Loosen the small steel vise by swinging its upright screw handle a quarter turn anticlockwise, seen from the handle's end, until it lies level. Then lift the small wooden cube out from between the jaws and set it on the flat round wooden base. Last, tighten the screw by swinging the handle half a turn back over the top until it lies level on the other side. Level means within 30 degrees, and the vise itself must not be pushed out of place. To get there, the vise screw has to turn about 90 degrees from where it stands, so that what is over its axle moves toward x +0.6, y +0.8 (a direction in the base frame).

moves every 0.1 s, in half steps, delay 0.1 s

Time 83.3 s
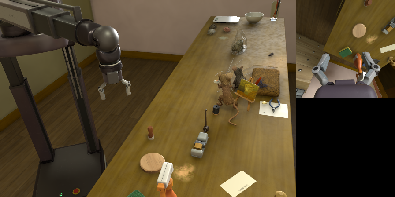C532 R468608426500600500598500520070e451559445

hold
R504500501498494502500
R510500502495486503500
R522500504493472505500
R535498507488454510500
R547496509485440515500
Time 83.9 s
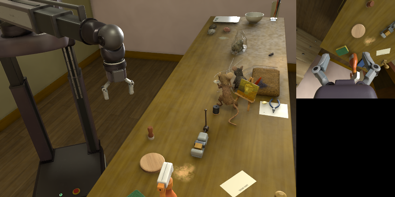C532 R471608427498600495593504536070e454559447

R557494511482428519500
R561492514484424521500
R562490518483424523500
R563488520483424525500
R563486520485424528500
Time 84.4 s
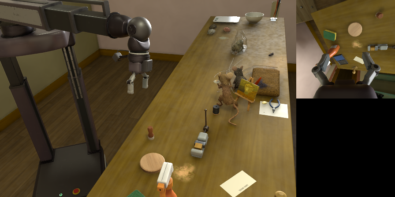C532 R490606432488595471538532587070e476559461

R565484523486426532500
R567482525485428534482
R568480529485428536500
R569478534485430538464
R569476535484432540500
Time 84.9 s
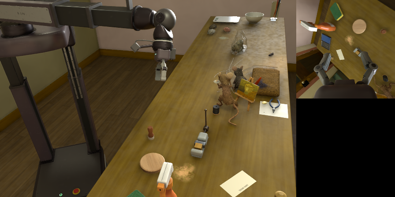C532 R508600439486584448463544582055e494559477

R570474538484432542500
R569472542484434544500
R569470546481436545500
R572470550481438547500
R571468552480440549500
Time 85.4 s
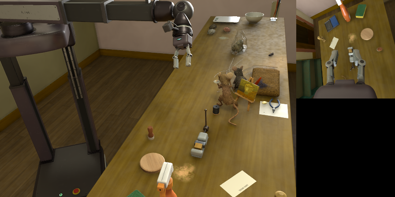C532 R526594450491570429413528540034e506559492

R571468556480442551500
R568468558478446551500
R559470554479454545500
R548474546482464539500
R536482535487474528500
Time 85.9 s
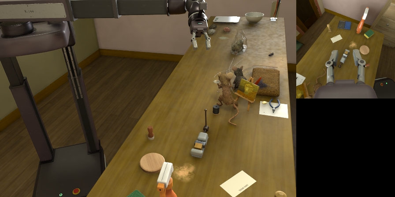C532 R545584466501552414402482488034e521559515

R522488523493484517500
R510494510496492509500
hold
hold
hold
R500502500
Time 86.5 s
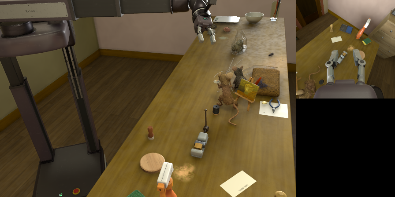C532 R549583469504549413406473481034e523559519

R500508500e500508500
R500516500e498518500
R500524500e498526500
R500532500e498532500
R498538498e498538500
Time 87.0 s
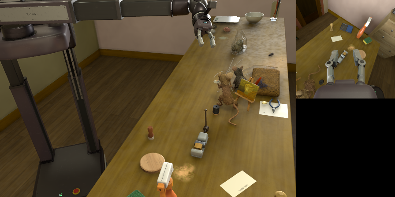C532 R549588470504549413406473481034e523564519

R500546498e498540498
R500552500e500542498
R500554500e500544498
R500550500e498544498
R500550500e500542500
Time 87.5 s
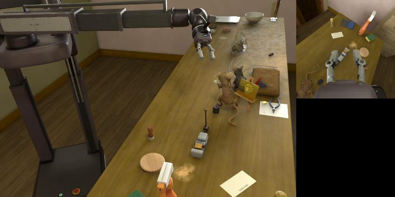C532 R549600469504550413406473480034e523574518

R500550500e498542500
R500550500e498542500
R500550500e500544500
R500548500e498542500
R500548500e498544500
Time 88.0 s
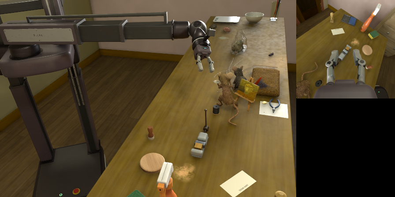C532 R549614469504550414406473480034e523589518

R500548500e498542500
R500550500e498542500
R500550500e498542500
R500550500e498544498
R500550498e498542500
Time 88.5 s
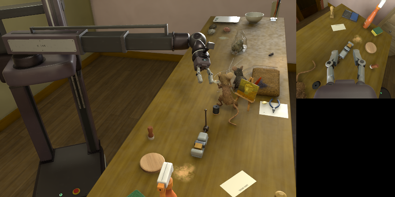C532 R549626470504550414406473480034e523602518

R500548500e498542500
R498548500e498542500
R498550500e498544500
R500548500e500542500
R500550500e500542500
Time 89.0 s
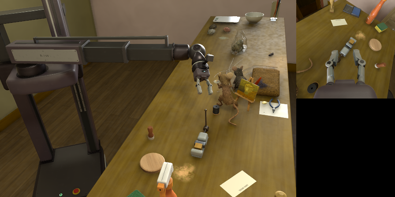C532 R549639469504550413406473480034e523614518

R500550500e500542500
R500550500e500544498
R500550500e500542500
R500550500e500544500
R500548498e500542500
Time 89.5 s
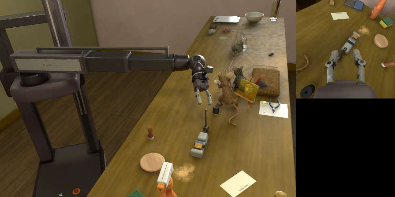C532 R549650470504550414406473480034e523624518

R500544498e500542500
R500538500e500542502
R500530502e499536504
R500520500e500522502
R500510500e500510500
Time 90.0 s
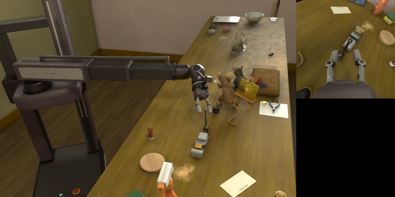C532 R549660470504549413406473481034e523636519

hold
hold
hold
hold
R497494483496500499492
R494490468494498501486
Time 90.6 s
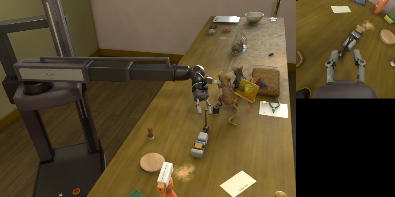C532 R549660468504548412406473481034e523637518

R499492465494498501500
R505494472496500499483
R505496485
hold
hold
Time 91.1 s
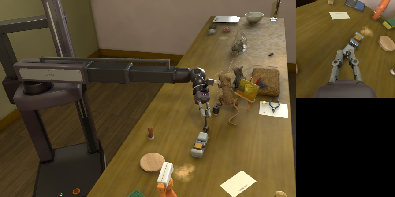C532 R549659462504545411406472481012e523637513

R500500500500500502500
R505500497501498506500
R511502494502494513500
R520506492503488525500
R529510487506482534500
R533516486507476538500
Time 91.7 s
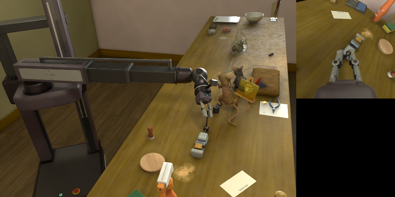C532 R551660461504546411410462477012e526637512

R534520484511472539500
R536524484514470533500
R538528483520470524500
R539538485528478513500
R537542489534488504500
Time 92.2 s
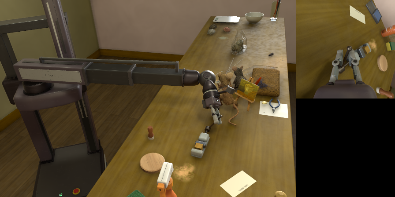C532 R561666457510558419435442451012e533637504

R529544489535500499500
R518538493533506498500
R509526498524502501500
R502516498514500503500
R500508500508500501500
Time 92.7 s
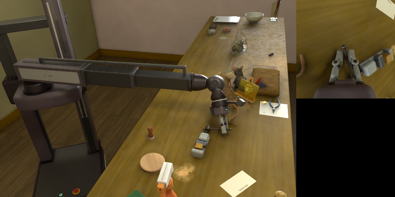C532 R568676454511579440438458434012e539637493

R500502500
R500498500500500500500
hold
R500498500498500500519
R497494504492500499500
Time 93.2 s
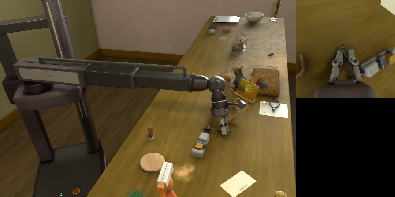C532 R568677454510581442438460433012e539637492

R496486511487504493540
R489474514481512484500
R481464513474524475500
R473466501480534468500
R470476488485542462500
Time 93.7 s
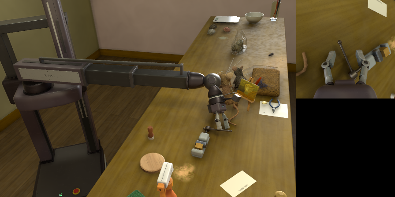C532 R565671457513570430428458445051e536637500

R464482475491548464500
R461486468494550466500
R457488461494552466500
R453492456494552468500
R447492449493552474500
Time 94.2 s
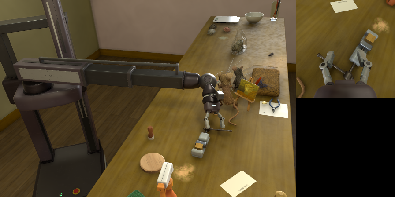C532 R554666449498560420401487493052e531637496

R442494442492552480500
R444496442494548489500
R451496450496540497500
R466496465498528502500
R481498482500518502500
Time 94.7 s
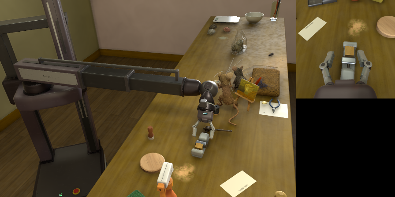C532 R539665435471557423407500536052e531637482

R491498492
R496498497500502500500
hold
hold
R502502500
R502510500e500510500
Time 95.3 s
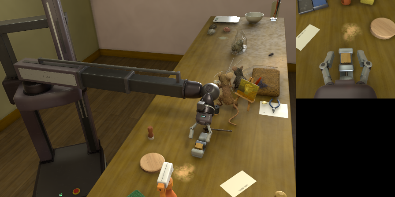C532 R537665433466557425409500541052e531637480

R500526500e500526500
R500538500e500538500
R500538500e500538500
R500526500e500526500
hold
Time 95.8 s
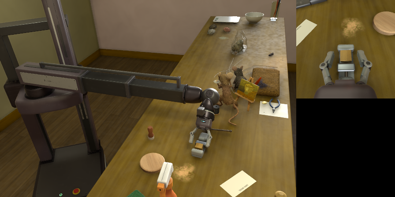C532 R537673433466557425409500541052e531645480

hold
R500498500500500500485
R500500502500500500468
hold
hold
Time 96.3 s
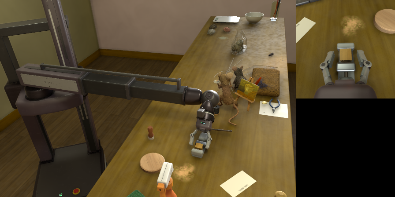C532 R537673433466557425409500541048e531645481

hold
hold
hold
hold
R500502498500500500490
hold
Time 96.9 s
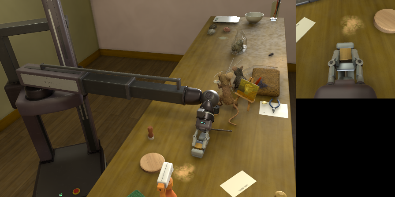C532 R537673434466557425409500541026e531645481

hold
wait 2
R500496500
R500484500e500482500
R500466500e500468500
R500458500e500458500
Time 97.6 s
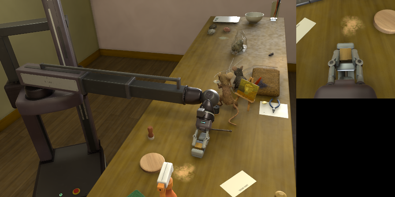C532 R537671433466557425409500541026e531642481

R500462500e500462500
R500476500e500476500
hold
hold
hold
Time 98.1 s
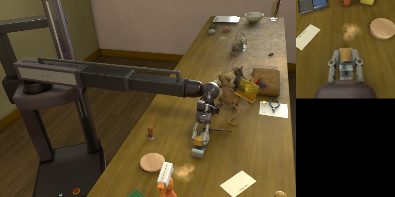C532 R537664434466557425409500541026e531636481

hold
R491500496500494500500
R477498494498488502500
R459494490498480502500
R446494486496472501500
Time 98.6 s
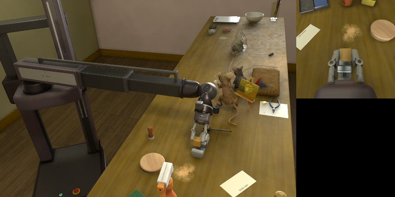C532 R535664433469556423407500537026e527637481

R438494484496468499500
R434494483496466499500
R434494481498464500500
R436496482500466500500
R436500482500466500500
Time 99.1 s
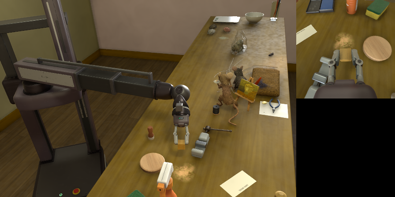C532 R516663428497554416400500504026e493636481

R436502484500466500500
R434504483502466500500
R436506482504466501500
R440506482504468501500
R448506486504472501500
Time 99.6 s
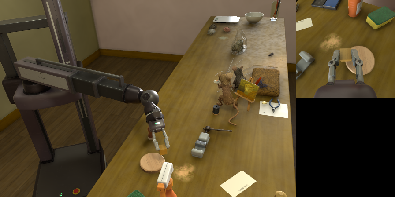C532 R500663424521555419403500475026e470636477

R463504491502480500500
R479504494502490500500
R491502496502496500500
hold
hold
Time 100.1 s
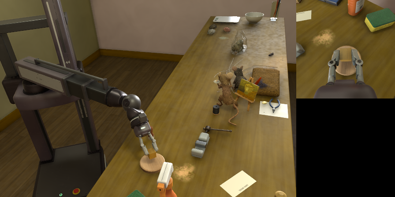C532 R491664421534557425409500460026e456636473

R500500500
R500502500
R500510500e500510500
R500524500e500526500
R500534500e500536502
R500530500e500532500
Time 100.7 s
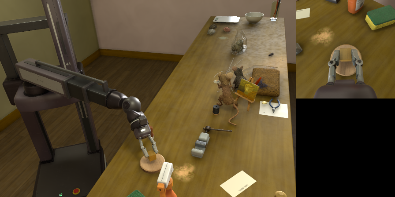C532 R491668421533557425409500460026e456639473

R500516500e500518500
hold
hold
R500500500500500500521
R500500500
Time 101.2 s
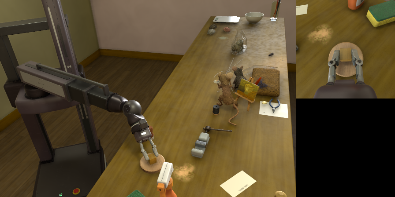C532 R491671421533557425409500460026e456643473

hold
hold
hold
R500494500494500499500
R500484500489500496500
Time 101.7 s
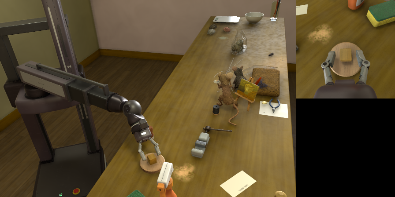C532 R491671421533557425409500460047e456643473

R505468505480500490500
R514450511472500487500
R542452526468498496500
R575464545472496509500
R595482555478496520500
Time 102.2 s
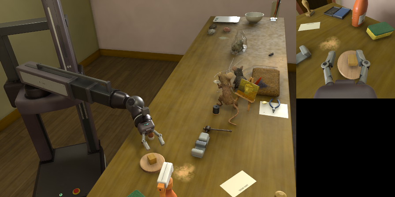C532 R500661427537535414409493459047e462643483

R603492560484494530500
R603502558490494533500
R601508558494494533488
R599512556498492534500
R599514556500492533500
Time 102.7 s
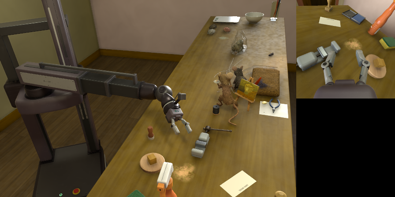C532 R526661442531536412417465456045e485643494

R601518556500492533500
R602522554502490533500
R599522549506490534500
R595524545508490534500
R585526537510488531500
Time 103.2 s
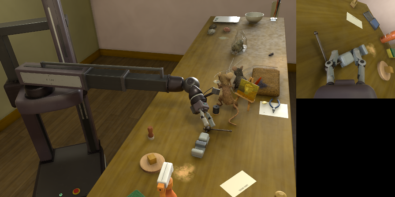C532 R554666456525547415436442449035e515643505

R567528523511490527500
R539520509508492520500
R518514499508494512500
R505508497
R500504498
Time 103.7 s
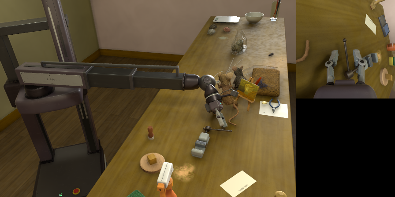C532 R567672460521558422452436440035e532643506

R500502500500500500500
R500500500
R500500498500500500492
R502506490506504499500
R504514478513506496486
R507516475515506497500
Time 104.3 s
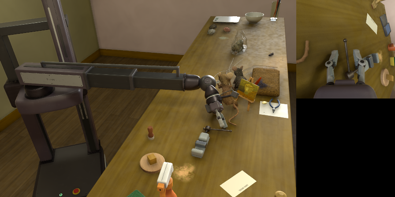C532 R567672459520560423452437439035e533643505

R506514477513504498478
R503510484508502500500
hold
hold
hold
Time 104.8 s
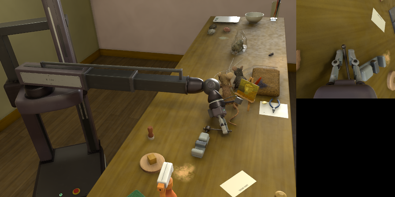C532 R568676454519567428449444435013e535643498

R501498496499502496500
R500496492498506491500
R495486493494514480500
R490472500488522467500
R486464508485526461500
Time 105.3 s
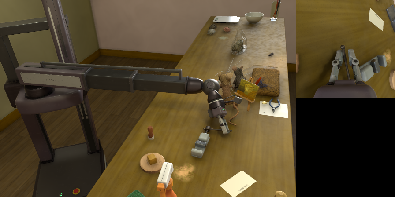C532 R567673453520562424438448441013e533643500

R484462509486530455500
R480464510487532453500
R477468512488534455500
R475472514492536456500
R475476514493538454500
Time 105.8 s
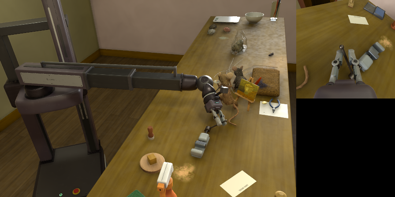C532 R563665456519545413410473466013e530643507

R471478515493536454500
R468480516494534454500
R464486518497530453500
R458490518498526449500
R458496518500522447500
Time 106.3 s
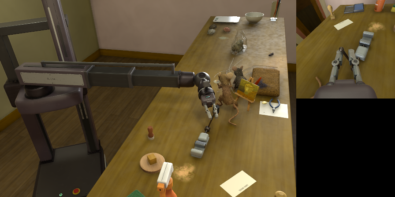C532 R554660461506534406401515499013e527643513

R460504517504518446503
R467512512510516447500
R469514510512518445500
R470516509516518446500
R468520508518520448500
